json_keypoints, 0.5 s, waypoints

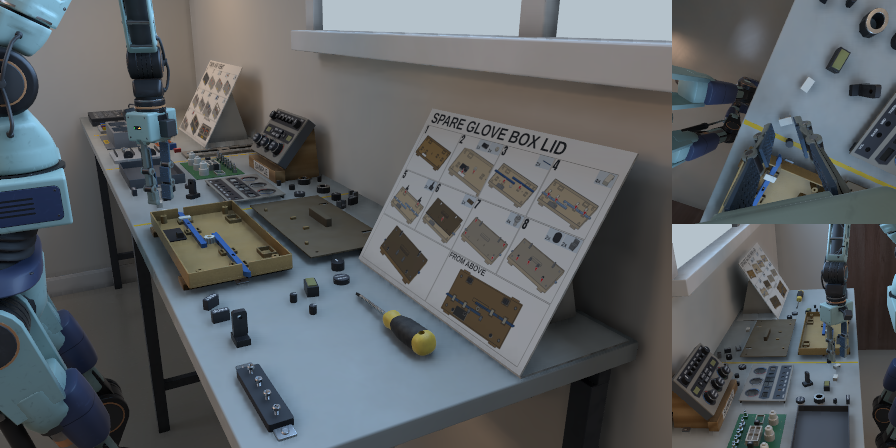R 290 206 57, 0 0 -100, 75 66 0, 36. Base. Camera 87 -1110 422, 41 85 -33, 90 -44 -1
{"arm": {"points": [290.1, 205.7, 176.8, 269.0, 187.6, 56.8, 310.9, 224.6, 56.8]}, "base": [0.0, 0.0, 0.000]}

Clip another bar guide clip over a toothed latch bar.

{"arm": {"points": [292.2, 206.7, 148.1, 271.1, 188.6, 28.1, 313.0, 225.6, 28.2]}}
